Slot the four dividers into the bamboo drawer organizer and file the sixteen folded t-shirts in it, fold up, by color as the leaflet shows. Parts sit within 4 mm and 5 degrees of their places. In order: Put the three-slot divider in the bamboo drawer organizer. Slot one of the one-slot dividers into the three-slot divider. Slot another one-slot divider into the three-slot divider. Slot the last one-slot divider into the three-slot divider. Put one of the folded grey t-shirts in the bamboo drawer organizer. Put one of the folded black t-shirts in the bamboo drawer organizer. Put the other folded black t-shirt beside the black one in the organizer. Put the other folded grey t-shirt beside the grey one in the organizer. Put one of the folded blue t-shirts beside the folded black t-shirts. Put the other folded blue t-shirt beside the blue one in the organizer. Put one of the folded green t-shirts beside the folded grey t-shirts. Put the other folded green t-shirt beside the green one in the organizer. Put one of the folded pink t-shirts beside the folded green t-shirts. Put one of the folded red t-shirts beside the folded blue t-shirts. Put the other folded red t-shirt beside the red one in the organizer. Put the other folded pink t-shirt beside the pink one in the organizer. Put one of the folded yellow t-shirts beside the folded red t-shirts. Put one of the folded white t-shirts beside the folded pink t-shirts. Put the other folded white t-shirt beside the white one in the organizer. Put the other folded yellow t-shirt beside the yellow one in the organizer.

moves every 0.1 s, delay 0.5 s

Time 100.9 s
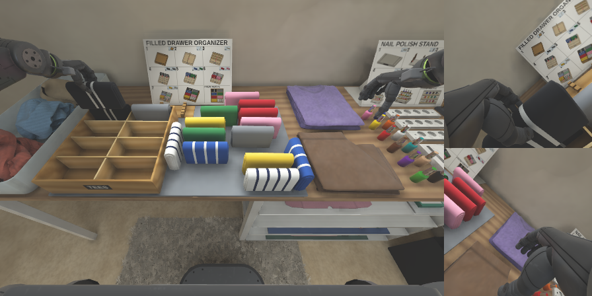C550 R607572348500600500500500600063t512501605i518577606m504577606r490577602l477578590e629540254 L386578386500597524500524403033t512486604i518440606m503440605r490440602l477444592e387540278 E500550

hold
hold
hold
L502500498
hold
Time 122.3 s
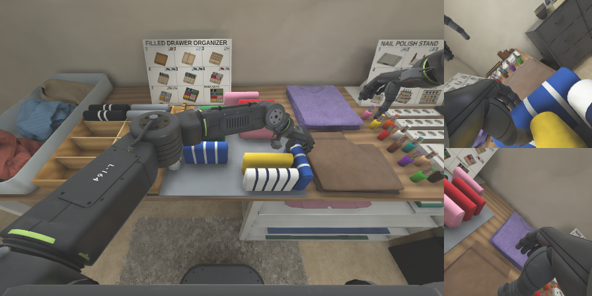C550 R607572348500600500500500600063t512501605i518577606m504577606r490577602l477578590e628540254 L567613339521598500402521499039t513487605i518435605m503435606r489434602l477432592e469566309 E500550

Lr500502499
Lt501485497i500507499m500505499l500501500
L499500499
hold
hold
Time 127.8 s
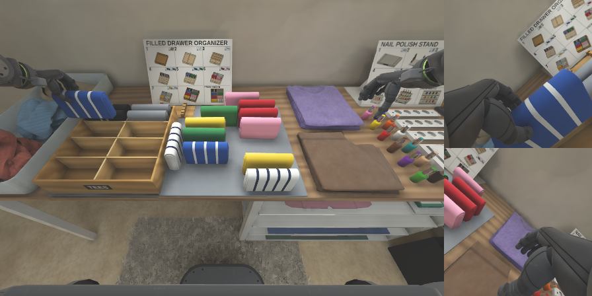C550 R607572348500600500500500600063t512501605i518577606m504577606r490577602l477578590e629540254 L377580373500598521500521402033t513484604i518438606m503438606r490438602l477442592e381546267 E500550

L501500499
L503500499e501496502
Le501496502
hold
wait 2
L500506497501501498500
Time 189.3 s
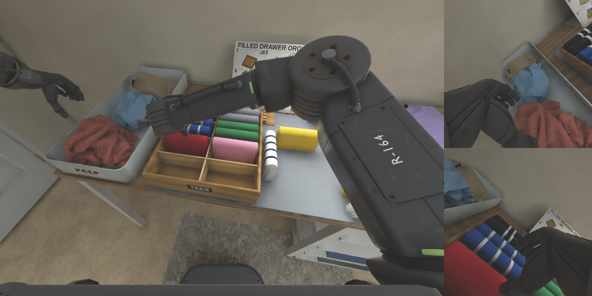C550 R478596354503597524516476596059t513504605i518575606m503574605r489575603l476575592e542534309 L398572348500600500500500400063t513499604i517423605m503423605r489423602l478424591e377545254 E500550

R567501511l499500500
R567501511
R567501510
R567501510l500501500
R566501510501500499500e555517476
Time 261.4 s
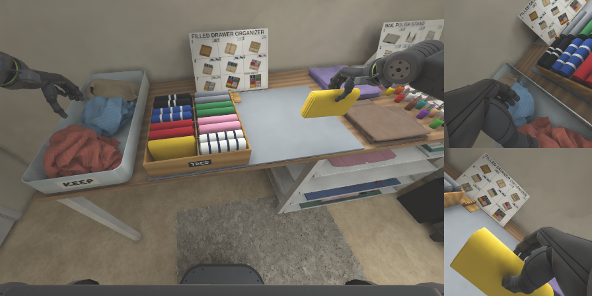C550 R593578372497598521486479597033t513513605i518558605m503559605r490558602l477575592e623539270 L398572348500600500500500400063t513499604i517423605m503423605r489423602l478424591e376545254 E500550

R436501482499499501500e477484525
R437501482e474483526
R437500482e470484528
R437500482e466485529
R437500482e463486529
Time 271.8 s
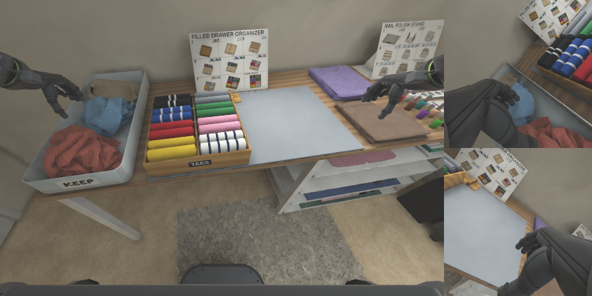C550 R609572347500600500501500600063t512501605i518577606m503577605r490577602l477579590e630544253 L398572348500600500500500400063t513499604i517423605m503423605r489423602l478424591e376545254 E500550

done
